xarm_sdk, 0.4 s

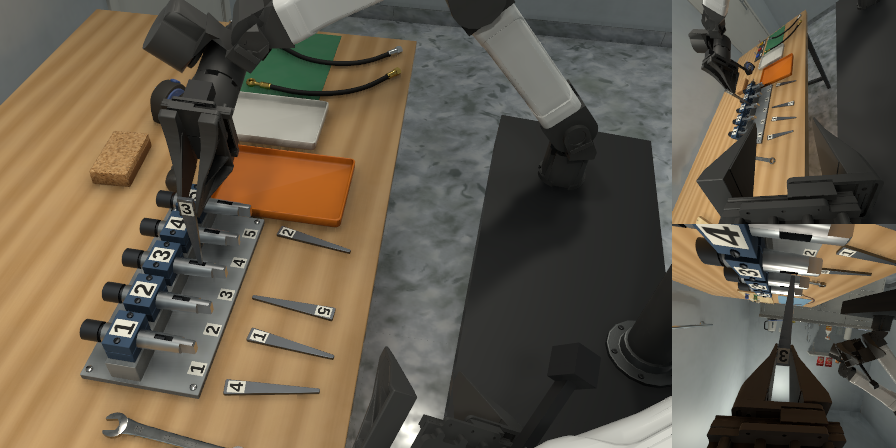R 502 26 164, -10 95 -31, -99 -11 -2, 17. L 194 194 209, 48 -76 -44, -84 -24 -49, 75. Camera 195 478 662, 19 -68 -71, -96 -29 1
right.set_servo_cartesian([502.1, 25.8, 164.1, -175.5, 72.0, -79.4])
right.set_gripper_position(194)
left.set_servo_cartesian([194.1, 193.5, 208.9, -132.3, -48.9, -113.5])
left.set_gripper_position(850)

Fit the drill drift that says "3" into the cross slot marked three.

right.set_servo_cartesian([504.5, 27.4, 164.3, -172.7, 72.3, -76.5])
right.set_gripper_position(138)
